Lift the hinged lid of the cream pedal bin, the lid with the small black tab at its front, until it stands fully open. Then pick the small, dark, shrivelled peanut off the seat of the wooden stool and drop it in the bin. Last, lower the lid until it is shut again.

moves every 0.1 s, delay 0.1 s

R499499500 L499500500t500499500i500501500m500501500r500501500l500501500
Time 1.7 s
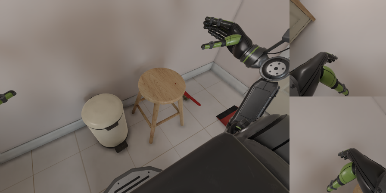C552 R549563367404507528525474593096t515488623i521606624m504606625r487607622l472604602e565625289 L397569313517501599597519483096t515512623i521394624m504394625r487393622l472396602e426629212

L502505500500500501500t500489501i500512501m500512500r500512500l500509505
L506513500499501503500i500513501l500508504
L511523501498502507500t500485501i500513501m500512500r500512500
L514533502497502510500t500487500i500512500m500512500r500512500l501510504
L518540502497503511500t500487500i500512500m500512500r500512500l500513502
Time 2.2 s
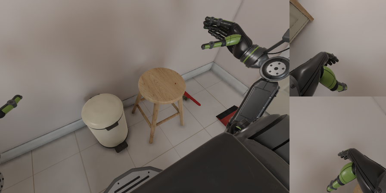C552 R549563367404507528525474593096t515488623i521606624m504606625r487607622l472604602e565625289 L401576314518504598595526481075t515498624i521409626m504407625r488406622l472406608e429630207

L521544502497503512500t500489500i500510500m500512500r500512500l500512501
L523547503496504513500t500495500i500504500m500505500r500505500l500503500
L522547504496504514500t500497500i500503500m500505500r500505500l500501499
L521547504496504515500t500497500i500503500m500501500l500501500
L522547505496504515500t501483498i500510499m500505499r500502500
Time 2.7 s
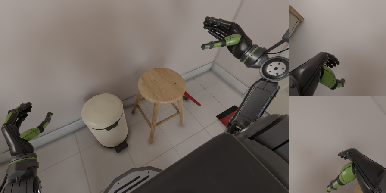C552 R549563367404507528525474593096t515488623i521606624m504606625r487607622l472604602e565625290 L413601315521515596585547474051t515486624i521421626m504420625r488420622l473418609e441629194

L522547506496504515500t500493499i500504499m500503499
L522547507495504515500t500503500i500498500m500501500
L521548507495504515500t499509501
L521547508495504516500
L521546509495504517500m500499500e516502512
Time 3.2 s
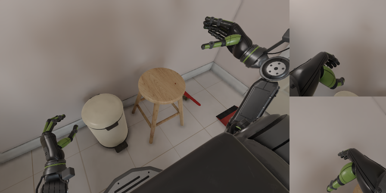C552 R549563367404507528525474593096t515488623i521606624m504606625r487607622l472604602e565625290 L425627318521529593566566464046t515483624i521422625m504422625r488421622l473419609e450629193

L521546510495504517500
L520546510495504517500
L519544511495505517500e502503516
L519542512495505517500e496503517
L518541513495504517500e492503518
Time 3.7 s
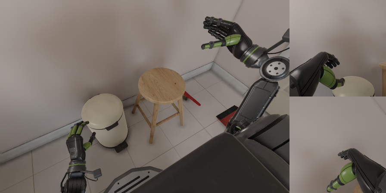C552 R549563367404507528525474593096t515488623i521606624m504606625r487607622l472604602e565625289 L436652323517543589538580454048t515485624i521422625m504422625r488421622l473419609e456630201

L517540514495504517500e488503519
L516539514495505517500e486503521
L515535514495504516500e487502521
L513531513495504515500e489501521
L510524511496503512500e490500518
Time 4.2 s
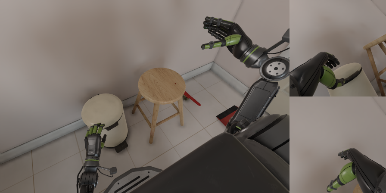C552 R549563367404507528525474593096t515488623i521606624m504606625r487607622l472604602e565625289 L445673331507554584509584446048t515485624i521422625m504422625r488421622l473419609e451632212

L507517509497502509500e492500514
L503510505498501505500
hold
hold
L500500501
L502501507
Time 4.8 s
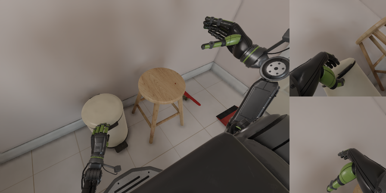C552 R549563367404507528525474593096t515488623i521606624m504606625r487607622l472604602e565625289 L447679333503557582498582443048t515485624i521422625m504422625r488421622l473419609e448632218

L505501514e496499515
L505501517e493498518
L502502515e493498517
L501500514e496498515
L501499512e497498512
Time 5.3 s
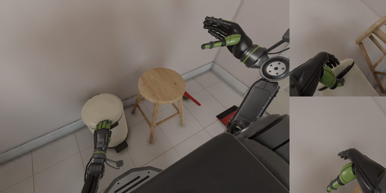C552 R549563367404507528525474593096t515488623i521606624m504606625r487607622l472604602e565625289 L449680340503557582498582443048t515485624i521422625m504422625r488421622l473419609e446631226

L500495508e497499505
L499493503500500499500e496500498
L499494501e492500497
L499497500500500499500e487499499
Le484499501
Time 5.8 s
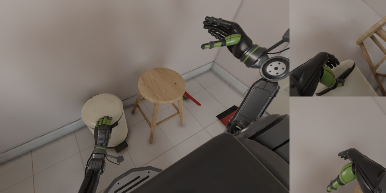C552 R549563367404507528525474593096t515488623i521606624m504606625r487607622l472604602e565625289 L450679343504557582499582443049t515485625i521422625m504422625r488421622l473419609e444631228

Le484498502
Le484498503
Lt500498500e484497504
Le484497505
L500499501e484496506
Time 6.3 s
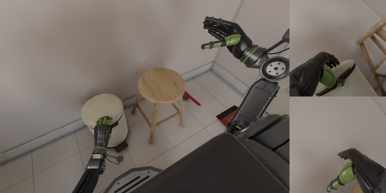C552 R549563367404507528525474593096t515488623i521606624m504606625r487607622l472604602e565625289 L450678343504557582499582443049t515486625i521422625m504422625r488421622l473419609e435630229

Le484496507
Le484495508
Le484494509
Lt500498499e485493510
Le485492511
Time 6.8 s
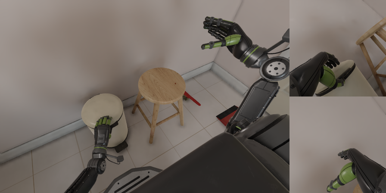C552 R549563367404507528525474593096t515488623i521606624m504606625r487607622l472604602e565625289 L450678343504557582499582443049t515485625i521422625m504422625r488421622l473419609e427627233

Le486492513
L499498500t500499500i500509500m500508500r500508500l500508500e487492511
L499493500500499499500t500500501i500512500m500512500r500512500l500511500e489495503
L499487501499499497500i500511500m500512500r500512500l500511500e491498495
L497481501499499496500t500492499i500500499m500497499r500502500l500501500e490499490
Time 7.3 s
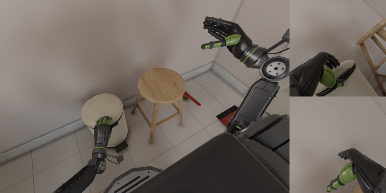C552 R549563367404507528525474593096t515488623i521606624m504606625r487607622l472604602e565625289 L449677343503557582500582443042t515485624i521429626m504428625r488427622l472426609e420623238

L496475502499497494500t501476496i500503498m500497499l500498500e490500487
L494467504499495492500t503462489i499511496m500501498e491501485
L492460507498494490500t504461486i499516495m500507498e493501484
L489454511498493489500t503474488e497501488
L486454516497491489500t503474488i500515495m500515497r500508498l500507500e500501495
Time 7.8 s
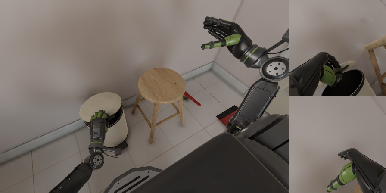C552 R549563367404507528525474593096t515488623i521606624m504606625r487607622l472604602e565625289 L447662345505559580514579441013t516463620i520440623m504429624r487429622l472428609e415623231

L484455520496491491500i500517494m500514497r500506498l500509500e500499505
L482458523496491492500t503479490m500513497r500505499l500509500e498496515
R499499500 L480460527495491492500t502483493i499511497m500510498r500502500l500506500
L479463529495491493500t501490496i499507498m500506499r500500501l500504500
L477466532494491495500t500497500i499503500m500502501
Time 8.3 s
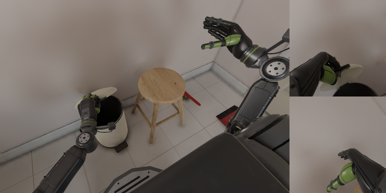C552 R549563367404507528525475593096t515488623i521606624m504606625r487607622l472604602e565625289 L439640356503564577537571440003t516458620i521443623m504438624r487435620l472437609e414622236

L475469535494490496500t500502501i500501500m500499501
L474473537493490497500t499505502i500500501
L474477538493491497500t499504502i500502500m500501500l500503500
L474482539493492498500i500500501m500501500
L474487539493493499500t499503501
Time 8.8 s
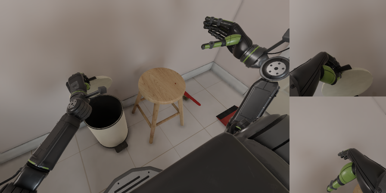C552 R549563367404507528525474593096t515488623i521606624m504606625r487607622l472604602e565625289 L426625375496572569552560440007t516462622i521443624m504439625r487435621l472440609e413611256

L477492536493494500500l501502500
L480496530494495500500r500499500
L485499523495496500500
L488501518496497500500t500504502e509477521
L490501514497498501500t500505502i500501500
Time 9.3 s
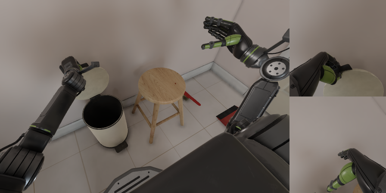C553 R551563362404507527525475593096t515488623i521606624m504606625r487607622l472604602e568625285 L416620387489580559559553439007t516462622i521441626m504440625r487434621l473444610e421596268

L493500510498499501500r500499500
L497496505
L499490501t499505501m500501500
L501484498i500501499e501503499
L502481496t500503501i500498500m500498501r500502500l499495500e502506497
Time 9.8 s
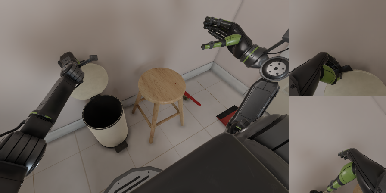C553 R551563362404507527525475594096t515488623i521606624m504606625r487607622l472604602e568625284 L413619392488582556560551438011t515466624i521441626m504440625r487433621l473444609e423590274

L505480493t500505501i500493500m500495501r500501500l500492500e502509496
L506478489m500495500e500511494
L509478483t500503500l500493500e499514491
L512480480l500495500e499514490
L512486482
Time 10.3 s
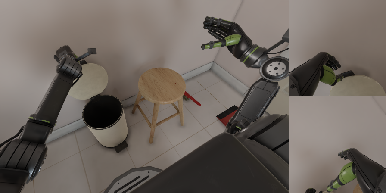C553 R551563362404507527525475594096t515488623i521606624m504606625r487607622l472604602e568625284 L416608387488582556560551438021t515471625i521435626m504435625r487434621l473435610e423595270

L509491486
L505496492
hold
hold
hold
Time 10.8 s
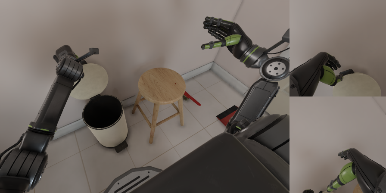C553 R551563362404507527525475594096t515488623i521606624m504606625r487607622l472604602e568625284 L420604381488582556560551438022t515472625i521435626m504435625r487434621l473432610e423599267

Rm500497500
Ri498500500m500480498r500487501l500497502
Ri496500500m501453483r500460494l502476507
Ri495500500m502444459r502439468l506444494
Rm502459454r503448451l507438465
Ri498500500m502483466r502474452l505460454
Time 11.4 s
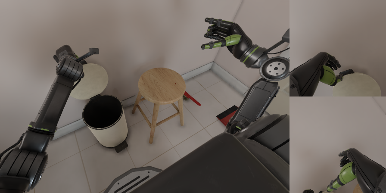C553 R551563362404507527525475594076t515488623i517605624m505552598r488553605l475563606e568625284 L421604381488582556560551438022t515472625i521435626m504435625r487434621l473432610e423599267

Rr501495473l502489463
Rr500500490l500501487
Rt500502501i499498501m500500499r500500497l500502494
R499503502501499498500t500511501i499489501
R499510507502497495500t500512501i500488501
